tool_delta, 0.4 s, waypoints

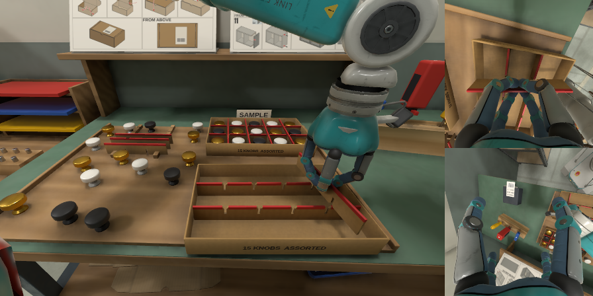R 286 -166 219, 42 91 -1, -72 34 60, 126, tips 0 -73 123, 72 0 123, 0 72 123, -72 0 123. L 169 211 231, 1 100 -1, 83 -1 -56, 3, tips 0 8 122, 8 0 122, 0 -8 123, -8 0 122. Base. Head 37 32. Camera 282, 0 53 85, 100 0 0

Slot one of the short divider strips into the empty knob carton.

R500500500 L500500513500500514497t500492495i489501493m500513492r512501492
